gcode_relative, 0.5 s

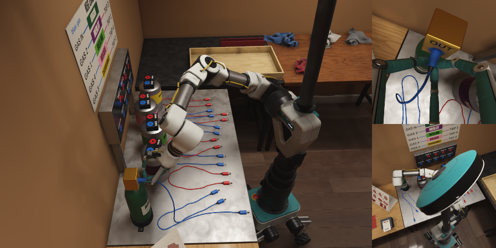R 734 52 293, 55 -18 -82, -42 -90 -8, 10, tips 0 -15 198, 4 8 197, -8 6 197. Base. Camera 770 676 1181, -22 -67 -70, -94 33 -2

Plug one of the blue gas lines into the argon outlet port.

G91 G1 X-13.4 Y9.6 Z0.5 A0.1 B0.9 C0.7 S0.0
M100 (thumb) 0.0 -25.1 9.8
M100 (index) 20.6 18.2 13.1
M100 (middle) -25.6 15.7 14.0
